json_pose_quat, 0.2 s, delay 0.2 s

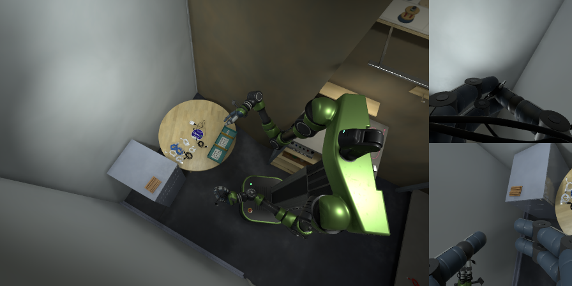R 495 -298 796, 70 46 -55, -1 -76 -65, 30, tips 0 -24 145, 12 23 146, -12 23 146. L 522 106 611, 95 -25 19, 29 91 -28, 0, tips 0 3 145, 12 -11 148, -12 -1 146. Base. Camera 523 303 1984, 3 -36 -93, -99 -10 1
{"right": {"position": [0.495, -0.298, 0.796], "rotation": [0.321, -0.870, 0.137, -0.349], "gripper": 0.030, "thumb": [0.000, -0.024, 0.145], "index": [0.012, 0.023, 0.146], "middle": [-0.012, 0.023, 0.146]}, "left": {"position": [0.522, 0.106, 0.611], "rotation": [0.744, -0.011, 0.636, -0.207], "gripper": 0.000, "thumb": [0.000, 0.003, 0.145], "index": [0.012, -0.011, 0.148], "middle": [-0.012, -0.001, 0.146]}, "base": [0.000, 0.000, 0.000]}

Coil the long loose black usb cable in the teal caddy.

{"left": {"position": [0.549, 0.128, 0.615], "rotation": [0.772, -0.006, 0.615, -0.158], "thumb": [0.000, -0.007, 0.140], "index": [0.012, 0.002, 0.143], "middle": [-0.012, 0.007, 0.142]}}
